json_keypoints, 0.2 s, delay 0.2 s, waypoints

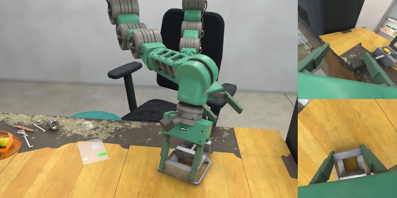R 658 -576 24, 11 -33 -94, -95 -31 0, 72. L 595 -281 48, 93 -19 -30, -19 -98 1, 103. Base. Camera 1013 -986 496, -67 59 -45, 66 75 0
{"right": {"points": [644.8, -536.8, 136.4, 701.5, -561.6, 23.8, 614.5, -590.5, 23.6]}, "left": {"points": [482.8, -258.8, 84.6, 583.1, -341.4, 48.8, 606.8, -221.1, 47.7]}, "base": [0.0, 0.0, 0.000]}

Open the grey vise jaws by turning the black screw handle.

{"right": {"points": [644.7, -534.5, 131.1, 696.2, -560.8, 18.2, 618.4, -586.4, 18.4]}, "left": {"points": [524.9, -241.8, 76.1, 624.0, -325.3, 38.2, 648.9, -203.9, 38.3]}, "base": [0.3, 0.2, 0.000]}
